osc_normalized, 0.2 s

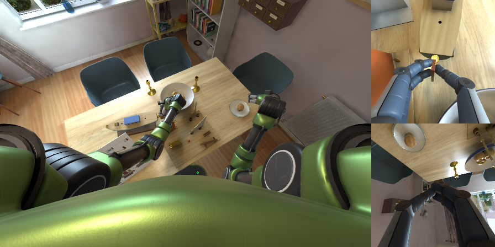R 516 -378 1155, 70 12 -71, -18 98 0, 0, tips 0 -4 145, 12 5 146, -12 5 146. L 552 188 890, -26 56 -79, 94 32 -8, 0, tips 0 9 144, 12 -8 146, -12 -8 146. Base. Head 0 66. Camera 93 -1 1732, 41 0 -91, 0 -100 0

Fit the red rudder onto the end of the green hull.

[0.000, 0.000, 0.000, 0.000, 0.000, 0.000, 1.00, 0.000, 0.000, 0.000, 0.000, 0.000, 0.000, 0.000, 0.000, 0.000, 0.000, 0.000, -0.008, 0.000, 0.000, 0.000, 1.00, 0.000, 0.000, 0.000, 0.000, 0.000, 0.000, 0.000, 0.000, 0.000, 0.000, 0.000, 0.000, 0.000, 0.000]
